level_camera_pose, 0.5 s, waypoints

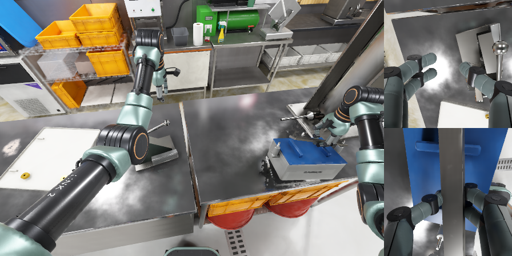R 530 554 397, -1 100 1, 14 1 -99, 0, tips 0 -9 143, 12 8 145, -12 3 142. L -128 430 555, 0 99 17, 2 17 -99, 30, tips 0 24 145, 12 -23 147, -12 -23 147. Base. Head 0 49. Camera 752, 0 76 65, 100 0 0
R632638349499600501514501401000t500500500i500500500m500500500 L468607389500599517502517401030t500500500i500500500m500500500 B500500500 E500500

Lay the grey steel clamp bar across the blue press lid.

R633638346500600499509499400000t500521487i500484492m500489495 L468607388500599517502517401030
